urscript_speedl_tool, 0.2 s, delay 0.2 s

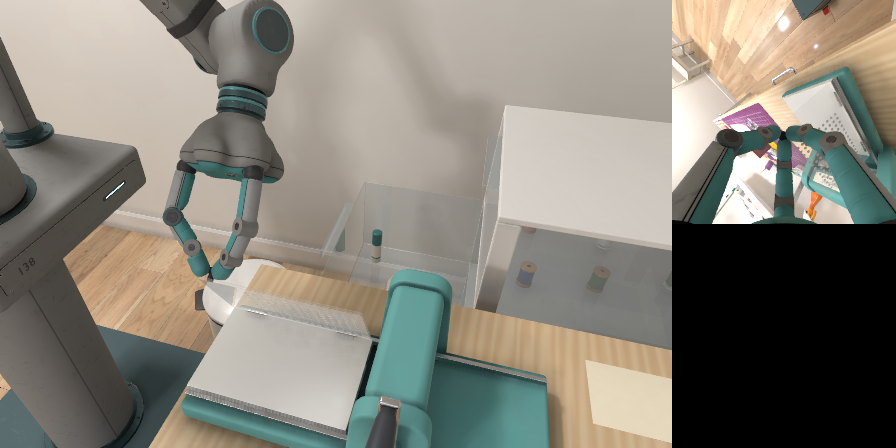R -148 392 413, -16 73 -67, 97 25 5, 8, tips 0 -16 178, 11 7 179, -10 6 178. Camera 856, -1 63 78, 100 1 0

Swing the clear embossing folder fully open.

speedl(in_tool([0.045, 0.022, -0.068, 0.28, -0.63, -0.02]), a=5)
rq_move(255)
set_thumb([0.000, 0.002, -0.005])
set_index([-0.005, 0.000, -0.003])
set_middle([0.005, 0.000, -0.003])
